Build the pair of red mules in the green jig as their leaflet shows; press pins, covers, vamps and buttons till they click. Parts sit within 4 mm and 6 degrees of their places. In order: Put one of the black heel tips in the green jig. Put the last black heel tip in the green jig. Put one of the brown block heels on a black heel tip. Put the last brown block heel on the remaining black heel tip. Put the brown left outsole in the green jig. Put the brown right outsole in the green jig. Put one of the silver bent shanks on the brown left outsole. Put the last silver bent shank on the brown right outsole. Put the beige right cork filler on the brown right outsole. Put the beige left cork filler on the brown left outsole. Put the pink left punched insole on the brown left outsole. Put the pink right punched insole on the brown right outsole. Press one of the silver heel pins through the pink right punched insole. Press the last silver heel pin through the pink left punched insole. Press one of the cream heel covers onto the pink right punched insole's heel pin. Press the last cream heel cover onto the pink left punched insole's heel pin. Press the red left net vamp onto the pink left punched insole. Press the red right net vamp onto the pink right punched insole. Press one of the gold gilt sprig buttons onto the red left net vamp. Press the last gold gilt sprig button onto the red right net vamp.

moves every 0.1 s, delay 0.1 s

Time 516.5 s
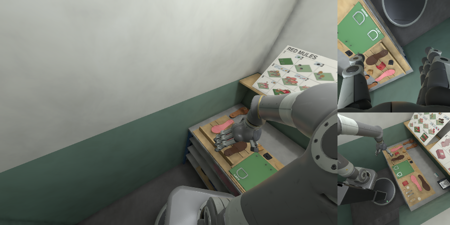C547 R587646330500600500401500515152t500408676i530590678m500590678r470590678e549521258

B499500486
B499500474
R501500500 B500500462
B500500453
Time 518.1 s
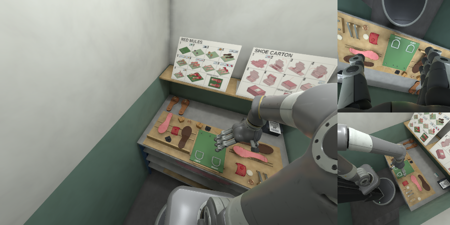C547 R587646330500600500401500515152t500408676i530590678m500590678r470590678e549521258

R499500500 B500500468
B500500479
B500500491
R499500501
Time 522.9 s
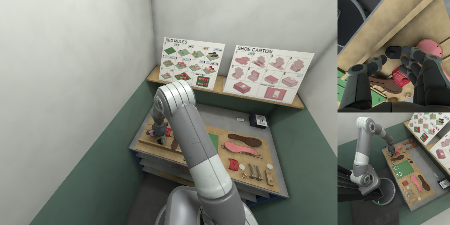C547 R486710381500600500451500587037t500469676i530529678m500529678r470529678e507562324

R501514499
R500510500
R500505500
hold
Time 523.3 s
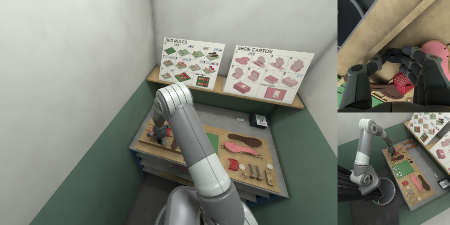C547 R486715381500600500452500587037t500469676i530529678m500529678r470528678e506566327

R501501501500501500500
Rt500504500i500496500m500496500r500497500
Rt500510500i500495500m500490500r500496500
Rt500505500i500495500m500495500
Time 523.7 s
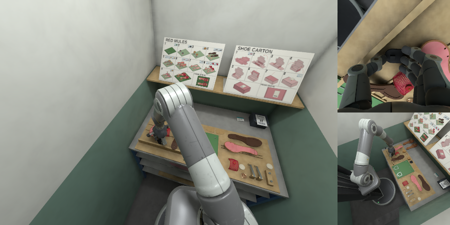C547 R486715381500600500452500588032t500472676i530527678m500527678r470525677e506566327

Rt500505500i500495500m500494500r500496501
Rt500499500i500495500m500499500r500496501
Ri500500499r500496500
Rt500504499i500498499m500498499r500500499
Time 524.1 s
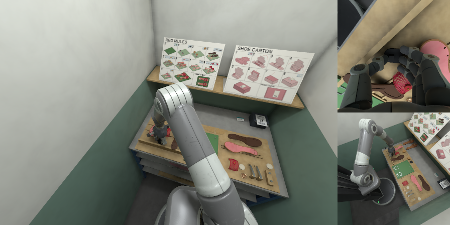C547 R486715381500600500452500588027t500473676i530524679m500524678r470522678e506566327

Rt500508498i500496499m500496499r500499499
Rt500511497i500495499m500494499r500498499
hold
Rm500494498
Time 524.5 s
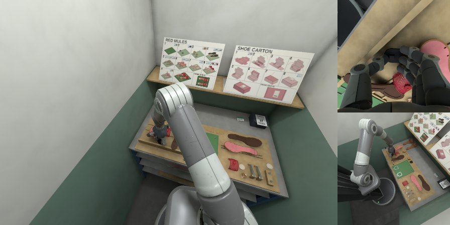C547 R486715381500600500452500588027t500474676i530525678m500525678r470520677e506566327

hold
hold
R500492500
R502481499
R511470494500504500500
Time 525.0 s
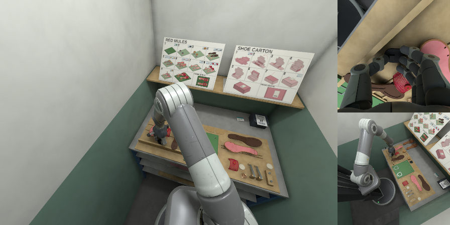C547 R487714381500600500452500588027t500474676i530525679m500525678r470519677e506565326

R522465488500509500500
R537474482501514500500
R548489476500518500500
R553496474500521500500
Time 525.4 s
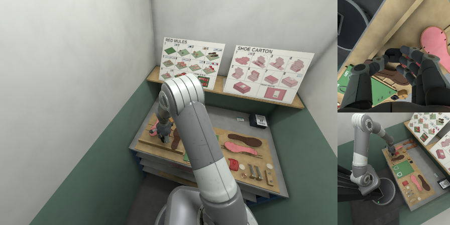C547 R499701375500600501467499595027t500475676i530525679m500525678r470519677e515550318

R553498474501521500500
R554498473501521500500
R554498473500521500500e521487493
R552499474500520500500
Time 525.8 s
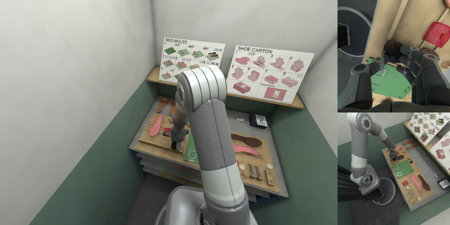C547 R523700363500600503500497600027t500475676i530525679m500525678r470519677e525543314

R548501476500518499500
R540507480500515499500
R529513486500512500500
R516515492500507500500
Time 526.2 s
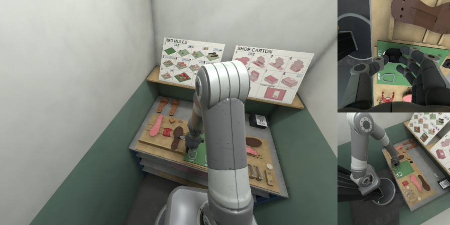C547 R541701354501600504524496597027t500475676i530525679m500525678r470519677e533541314

R507513497
R501507499
R500502500
hold
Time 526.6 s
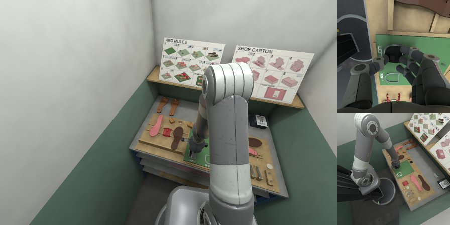C547 R546706351501600503529496595027t500475676i530525679m500525678r470519677e537544317

hold
R501507501501500499500
R502513502503500499500
R501512501504500499500
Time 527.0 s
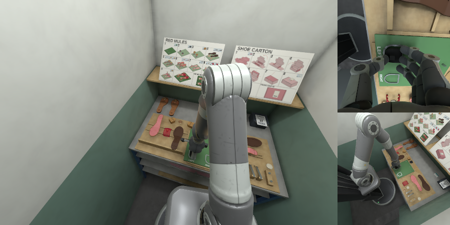C547 R546709352502600505530494595027t500475676i530525679m500525678r470519677e538546320

R500508499503500499500
R499504498
R499502497
R499502497499500501500
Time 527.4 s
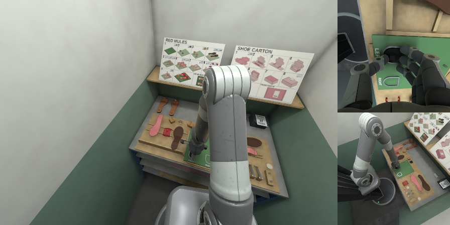C547 R546712351503600508529491595027t500475676i530525679m500526678r470519677e539547321

R500501498498500501500
R500502500497500501500
R500502500496500501500
R500502501
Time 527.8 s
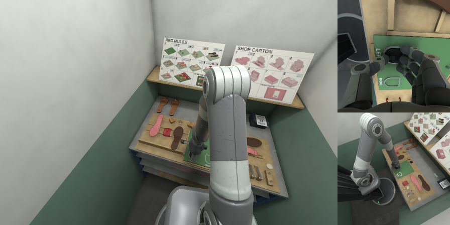C547 R546712351501600504530496595027t500476676i530526679m500527679r470519677e539548322

hold
hold
R500500500
hold
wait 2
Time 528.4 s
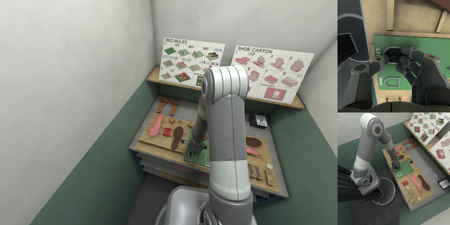C547 R546712351501600503530497595027t500476676i530526679m500526679r470519677e538548322

Rt500508497r500501500
Rt500503498i500497498m500496498r500504500
Rt500496500i500501499m500501499r500508501
Rt500493500i500504499m500503500r500509501
Rt500492501i500504500m500504500
Rm500503500
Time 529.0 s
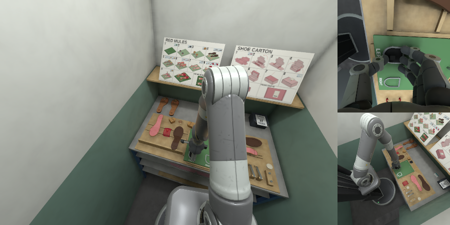C547 R546712351501600503530497595031t500473675i530527678m500527678r470526678e538548322

Rt500495500m500501500
Rt500499500
R500497500
R501489501t500501500
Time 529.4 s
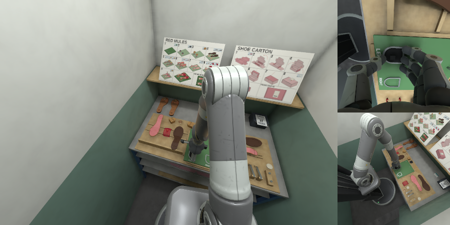C547 R546712351501600503530497595039t500467676i530529678m500530678r470529678e538548322

R503482508t500501500
R508477523500501500500t500506499i500497500m500497500r500497500
R513480537499501500500t500501500i500499500m500499500r500499500
R517488549499502500500t500506498i500497499m500497499r500497499
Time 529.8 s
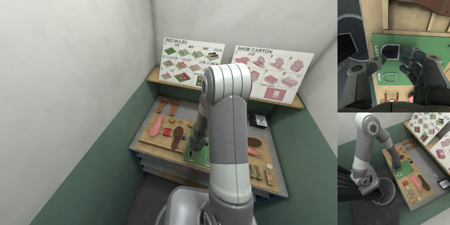C547 R548704358501600503530496595035t500470675i530528678m500528678r470528678e537545318

R519496555499502500500t500515495i500492498m500492498r500492498
R519498556499502500500t500501500i500499500m500499500r500499500
R520498556t500506499i500497500m500497500r500497500
R520498556500502500500t500494503i500502501m500502501r500503501
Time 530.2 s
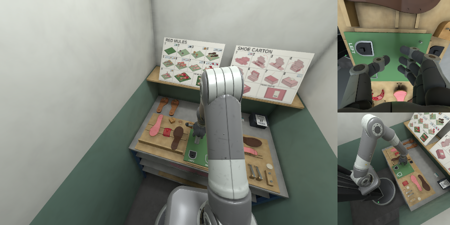C547 R556701379501600501533499594022t500478673i530524677m500524677r470523677e537551325

R519499555500502501500
R518499553500502500500i500502501m500502501
R517501548
R514506540501501500500
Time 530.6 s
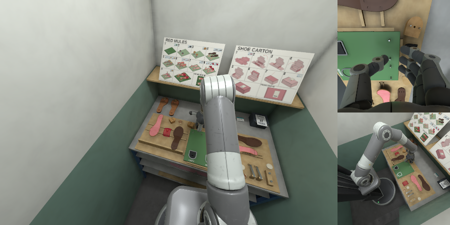C547 R565701406500600499536500593029t500473676i530526678m500526678r470526678e542568338

R510510529
R505512516501501500500
R502510506
hold
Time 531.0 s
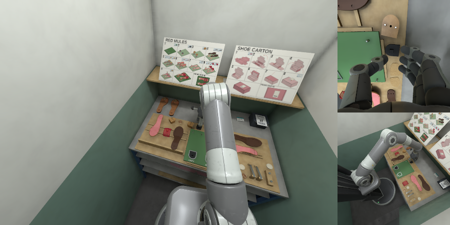C547 R569705417500600499537501593030t500472676i530526678m500526678r470526678e544577343

hold
hold
hold
hold
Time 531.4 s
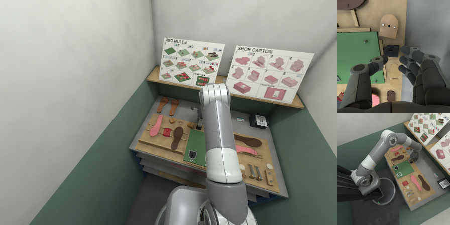C547 R569706417500600500537500593030t500472676i530526678m500526678r470526678e544576342

hold
hold
R499500500
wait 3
R500492500500502500500
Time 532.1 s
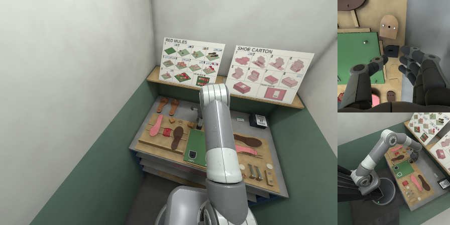C547 R568706417500600500537500593030t500472676i530526678m500526678r470526678e544576342

R500485500500507500500t500501500
R500487500500517500500t500503499i500498499m500498499r500499500
R500495500500527500500t500501500i500499500m500499500
R500500501500532500500i500499500m500499500
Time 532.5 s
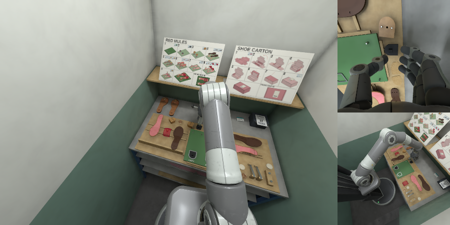C547 R569701417500600500554500584028t500474676i530525678m500525678r470525678e541574342

R499501500500535500500
R499502500500535500500e484508503
R499502500500535500500
R500502501500535500500
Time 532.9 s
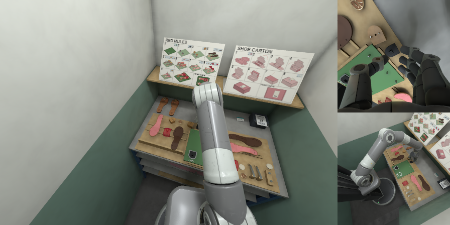C547 R568702417500600500586500551028t500473676i530525678m500525678r470525678e537576342

R500502500500535500500
R500502500500535500500
R499502500500533500500
R500503500500528500500
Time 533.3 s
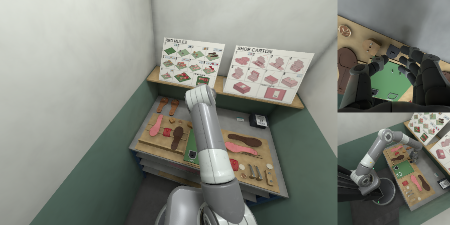C547 R568703417500600500600500492028t500473676i530525678m500525678r470525678e530581343

R500505500500523500500
R500507500500515500500
R500508500500509500500
R500505500
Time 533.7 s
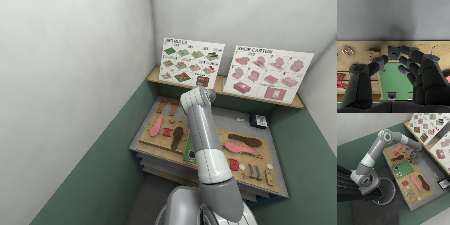C547 R568705417499600500592500462028t500473676i530525678m500525678r470525678e528584344

R500501500
hold
hold
Rt500499500i500501500r500500501
Rt500490503i500513503m500509503r500515504
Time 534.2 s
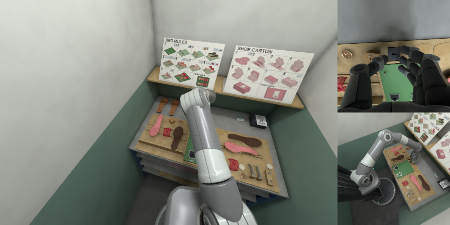C547 R568706417500600500592500460028t500473676i530525678m500525678r470525678e528584344

Rt500469507i500546504m500530506r500546504
Rt500449504i500575493m500551503r500578491
Rt500446497i500579478m500552497r500579477
Rt500463494i500554475m500536494
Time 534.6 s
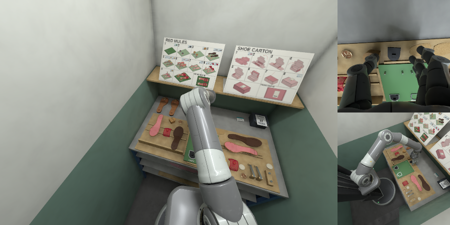C547 R568706417500600500592500460121t500429682i530598675m500573683r470600674e528584344

Rt500480494r500522485
Rt500489496i500507494r500509492
Rt500494498i500505496
Rt500501499m500497500
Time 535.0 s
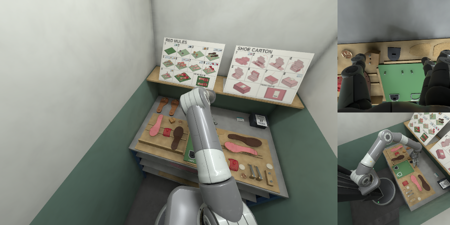C547 R568706417500600500592500460152t500408676i530621660m500590678r470624658e528584344

R500496500500498500500t500511500m500489500r500501499
R500493499500496500500t500511500m500489500
R500496497500491500500t500510499m500490499
R500502496500486500500t500508499m500490499
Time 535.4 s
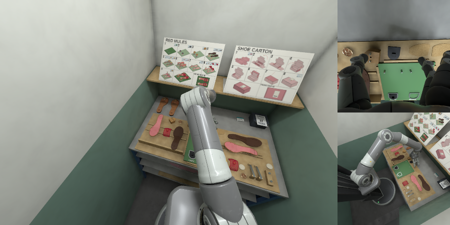C547 R568704417500600500595500467134t500420676i530624657m500577679r470625657e528582344

R500505497500488500500t500507499m500490499
R500505498500492500500t500506500m500489500
Rt500507500m500488500
Rt500508500m500488500
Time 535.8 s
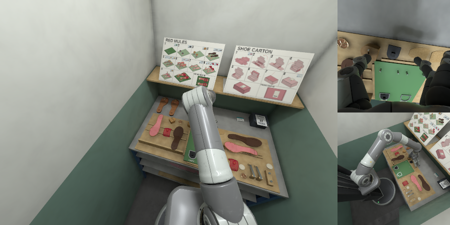C547 R568706416500600500598500480112t500428676i530624657m500563678r470625657e530582343

Rt500508500m500488500
Rt500509500m500488500
Rt500509500m500488500
Rt500509500m500488500
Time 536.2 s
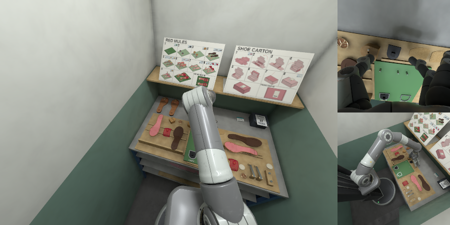C547 R568706416500600500598500480088t500437676i530624657m500548678r470625657e530582343

Rt500509500m500488500
Rt500510500m500488500
Rt500510500m500488500
Rt500511500m500489500
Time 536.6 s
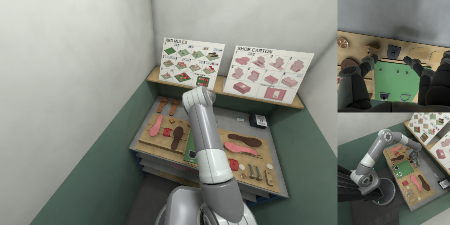C547 R568706416500600500598500480063t500448676i530624657m500534678r470625657e530582343

Rt500511500m500495500
Rt500512500m500496500
Rt500512500
Rt500513500
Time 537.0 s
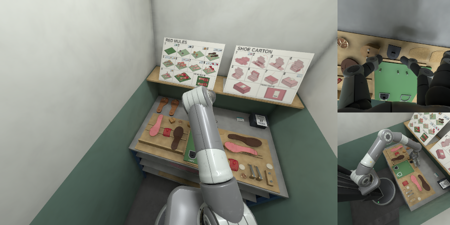C547 R568706416500600500598500480045t500459676i530624657m500527678r470625657e530582343

Rt500503499m500496499
Rt500510497i500497502m500484495r500496504
Rt500503500i500500499m500499500r500501500
Rt500510498i500497502m500491497r500497503
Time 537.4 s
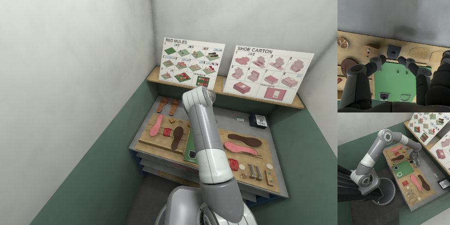C547 R568706416500600500598500480024t500470675i530622659m500518676r470624658e530582343

Rt500502501i500502498m500508502r500501499
Rm500507502
hold
R500503499
